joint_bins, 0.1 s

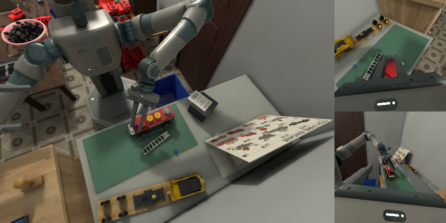R joints 48 54 11 120 -57 75 -8, 464 -269 1094, 30 94 -13, 95 -31 -3, 128. L joints 132 35 -120 119 -89 35 40, 613 38 915, 46 -50 -74, -74 -68 0, 28. Torso joints 447. Base. Camera 866 8 1556, -36 27 -90, 46 88 8

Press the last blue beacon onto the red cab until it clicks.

128 128 128 128 128 128 128 255 129 128 129 126 133 130 124 56 128 128 128 128
